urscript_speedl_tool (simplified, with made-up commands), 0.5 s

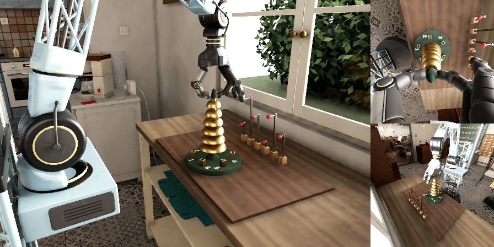R 100 257 1000, 1 100 0, 97 -1 25, 21, tips 0 -25 157, 30 98 176, 0 19 160, -30 96 176. Base. Camera 529, -1 33 94, 100 2 0

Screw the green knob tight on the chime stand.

speedl(in_tool([-0.003, 0.001, 0.000, -0.01, 0.00, 1.62]), a=5)
rq_move(245)
set_thumb([0.000, 0.000, 0.000])
set_index([0.000, 0.000, 0.000])
set_middle([0.000, 0.000, 0.000])
set_ring([0.000, 0.000, 0.000])
set_base([0.000, 0.000, 0.000])
